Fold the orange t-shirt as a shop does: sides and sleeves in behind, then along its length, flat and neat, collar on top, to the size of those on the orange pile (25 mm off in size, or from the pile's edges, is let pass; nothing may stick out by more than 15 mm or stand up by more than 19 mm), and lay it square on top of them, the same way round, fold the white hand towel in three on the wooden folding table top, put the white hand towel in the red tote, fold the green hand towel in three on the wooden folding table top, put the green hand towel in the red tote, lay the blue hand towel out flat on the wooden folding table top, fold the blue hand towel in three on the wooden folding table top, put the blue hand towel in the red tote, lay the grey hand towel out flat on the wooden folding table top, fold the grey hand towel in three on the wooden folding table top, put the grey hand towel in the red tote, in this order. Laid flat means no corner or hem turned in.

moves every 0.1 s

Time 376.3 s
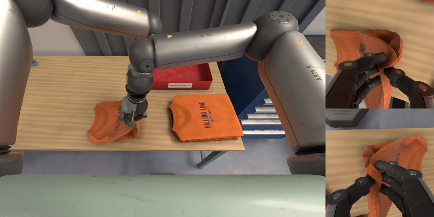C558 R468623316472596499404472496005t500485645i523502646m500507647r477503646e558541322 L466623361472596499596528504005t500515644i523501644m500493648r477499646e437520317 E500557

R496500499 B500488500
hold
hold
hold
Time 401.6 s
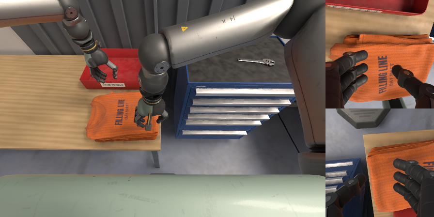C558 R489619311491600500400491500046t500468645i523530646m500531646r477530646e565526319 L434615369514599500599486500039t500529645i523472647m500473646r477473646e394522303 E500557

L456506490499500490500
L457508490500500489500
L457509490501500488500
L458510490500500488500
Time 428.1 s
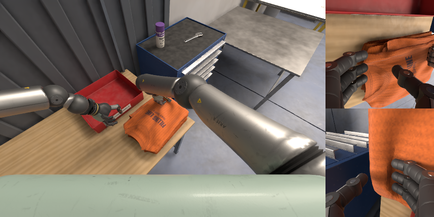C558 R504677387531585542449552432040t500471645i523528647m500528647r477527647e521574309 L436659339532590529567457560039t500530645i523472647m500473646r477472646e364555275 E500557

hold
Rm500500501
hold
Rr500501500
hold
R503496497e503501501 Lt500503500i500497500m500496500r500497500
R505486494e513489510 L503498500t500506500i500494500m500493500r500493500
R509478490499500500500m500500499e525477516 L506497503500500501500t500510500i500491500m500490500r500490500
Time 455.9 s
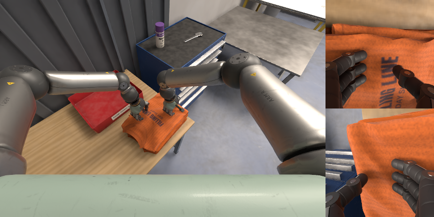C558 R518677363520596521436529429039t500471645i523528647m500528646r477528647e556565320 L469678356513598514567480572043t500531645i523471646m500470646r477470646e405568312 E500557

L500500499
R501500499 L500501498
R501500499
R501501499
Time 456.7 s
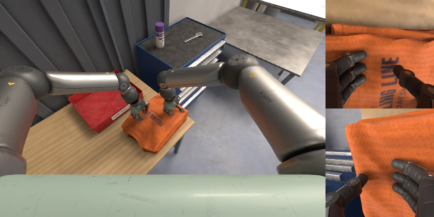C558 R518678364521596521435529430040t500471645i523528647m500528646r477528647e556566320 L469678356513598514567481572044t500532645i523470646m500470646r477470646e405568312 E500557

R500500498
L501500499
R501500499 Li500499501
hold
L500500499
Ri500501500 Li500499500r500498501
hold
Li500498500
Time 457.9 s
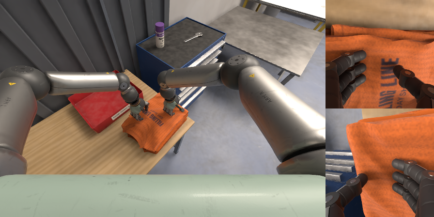C558 R519679365520596521435529430041t500471645i523528647m500529647r477528647e556566320 L468679356513598514567481572044t500532645i523469647m500470646r477470647e405568312 E500557

R504500502 L501500502
R504500502m500499500 L500500502r500499500
R504500502 L500500502m500499501
R503500503 L501500502
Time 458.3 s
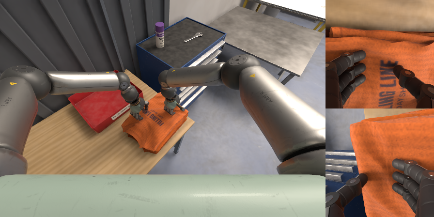C558 R520679366520596521435529430041t500471645i523529647m500529647r477528647e556566320 L468679357513598514567481572045t500532645i523469647m500469647r477469647e406569313 E500557

R503500503m500498500 L501500502
R503500502i500499499m500498499 L501500502
R503500502 L500500502m500501500
R504500502 L500499503i500501500r500501500
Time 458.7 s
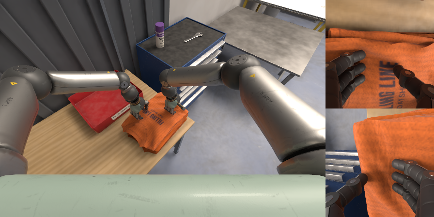C558 R521679367521596521435529430039t500471645i523528646m500528646r477528647e556566320 L468679358513598514567481572045t500532645i523468647m500469647r477468647e406569313 E500557

R503500502i500499500
R503500502 L501500502m500501499
R503500502 L501500502i500501500r500501499
R503500502i500499501 L501500502
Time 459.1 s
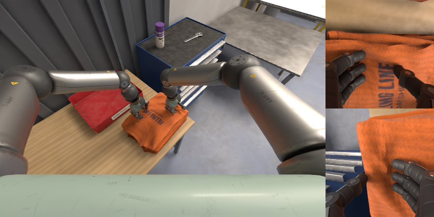C558 R522679368521596521435529430039t500471645i523528646m500527646r477528647e557566320 L468679359513598514567481572045t500532645i523469647m500470646r477469646e406569313 E500557

R503500502 L501500502
R503500502 L501500502i500501500r500501500
Rm500500501
Li500502500
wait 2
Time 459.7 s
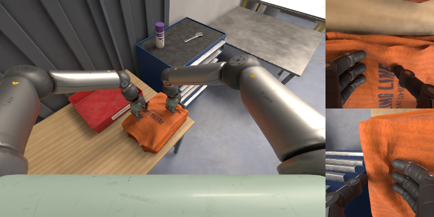C558 R522679369520596521435529430039t500471645i523529647m500527647r477528647e557566320 L468679360513598514567481572044t500532645i523470647m500470646r477470646e407569313 E500557

Ri500498500 Lm500500501
R502499500i500497500 L501498500r500500501
R502491498 L500490500
R502483496 L500482500
R501476491499499501500i500499500 L501476501i500500499
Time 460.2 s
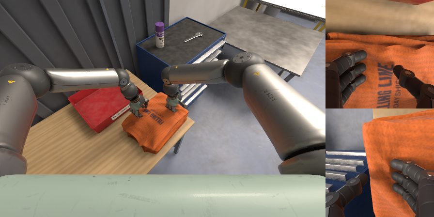C558 R523675368520596521435529430039t500471645i523526647m500527647r477528647e559564320 L468675360513598514567481572045t500532645i523470647m500470647r477469647e406566313 E500557

R501473485497498503500i500501500 L501473502499500501500i500499500
R501472480496497504500i500502500 L500472504497500503500
R502473476495497505500 L501472506496500503500
R502474475494497505500 L501473507497500503500
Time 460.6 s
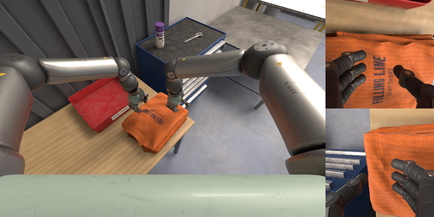C558 R522665362516597517436523427039t500471645i523527647m500527647r477528647e569556321 L468665362511599512567484572045t500532645i523470647m500470647r477470647e407560315 E500557

R503474474494497505500 L500473507497500504500
R502476474494496505500e523484496 L500475507496500504500
R502477476494496505500e521485497 L500477506496500503500
R502480479494497504500 L500480505497500503500
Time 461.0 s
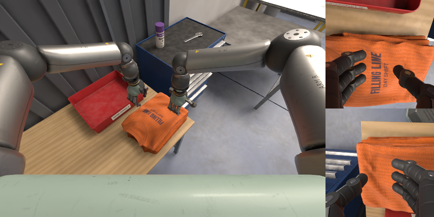C558 R523653350506599509439511421039t500471645i523528647m500527647r477528647e579549319 L467653366506600506568492573045t500532645i523470647m500470647r477470647e411553317 E500557

R501484482496499503500 L500483504
R500490490498499502500 L500490502
L499497500
hold
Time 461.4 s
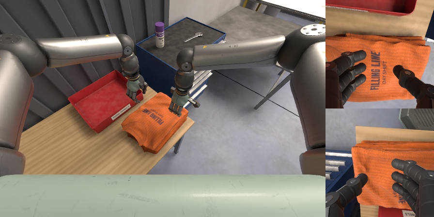C558 R523649345503600505441506420039t500471645i523528647m500527647r477528647e583546318 L467648367504600505568494573045t500532645i523470647m500470647r477470647e413551318 E500557

R500500499
R499500498
R493503493500501499500
R486507487501501499500
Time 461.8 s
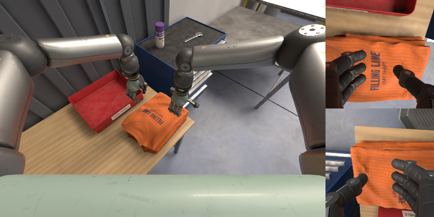C558 R523649345503600505440506420039t500471645i523528647m500527647r477528647e582547318 L467649367504600504568494573045t500532645i523470647m500470647r477470647e413551318 E500557

R481509482502501499500
R477511480502502499500
R475512479502502498500
R474513478502501498500
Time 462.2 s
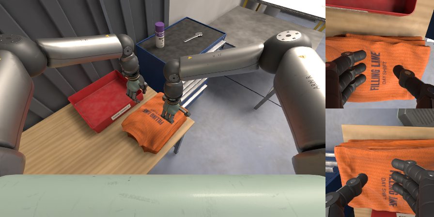C558 R512655336506600507438509422039t500471645i523528647m500527647r477528647e573551320 L467649367504600505568494573045t500532645i523470647m500470647r477470647e413551318 E500557

R473513476502501498500
R473514476502502498500e465509502
R474515477502502498500e463501501
R475516478502501499500e463503499
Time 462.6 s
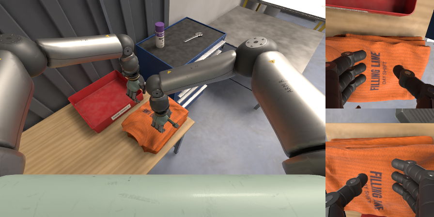C558 R501661327509599510437513424039t500471645i523528647m500527647r477528647e558555321 L467649367504600505568494573045t500532645i523470647m500470647r477470647e413551318 E500557

R477518480501501499500
R480522482
R484524486
R489524490
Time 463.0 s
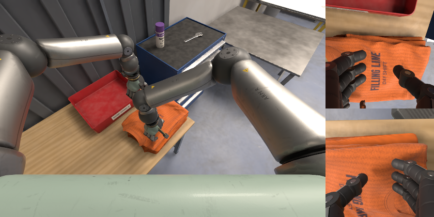C558 R492671320510599511436515424039t500471645i523528647m500527647r477528647e546562320 L467649367504600505568494573045t500532645i523470647m500470647r477470647e413551318 E500557

R494524492
R497520495
R499511498e499513497
hold
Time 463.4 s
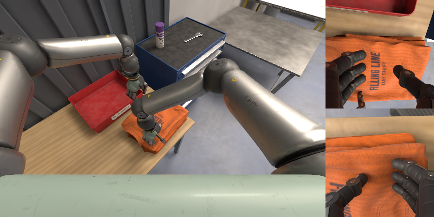C558 R489679318510599511437515424039t500471645i523528647m500527647r477528647e543568318 L467649367504600505568494573045t500532645i523470647m500470647r477470647e413551318 E500557

R501500499
hold
hold
R501500499
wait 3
R501501499
hold
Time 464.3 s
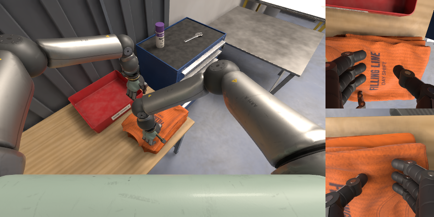C558 R489679318510599511437515424039t500471645i523528647m500527647r477528647e543569318 L467649367504600505568494573045t500532645i523470647m500470647r477470647e413551318 E500557

hold
hold
Rm500501499
hold
Rt500499500
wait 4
R501500498
R502500497
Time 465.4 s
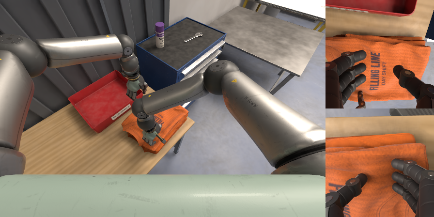C558 R489680318510599511437515424040t500470645i523528647m500528646r477528647e543569318 L467649367504600505568494573045t500532645i523470647m500470647r477470647e413551318 E500557

R503501497t500501500
R504500497i500501500
R504500497
R503500497
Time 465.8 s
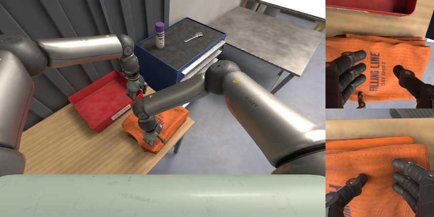C558 R490680317510599511436515424040t500470645i523528647m500528646r477528647e544569318 L467649367504600505568494573045t500532645i523470647m500470647r477470647e413551318 E500557

R503500497
R503500497
R503500497
R503500497r500499500
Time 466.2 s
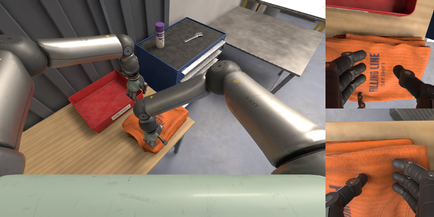C558 R491680316510599511437515424040t500470645i523528647m500528646r477528647e544569318 L467649367504600505568494573045t500532645i523470647m500470647r477470647e413551318 E500557

R504500497m500500501
R504500497
R503500497
hold
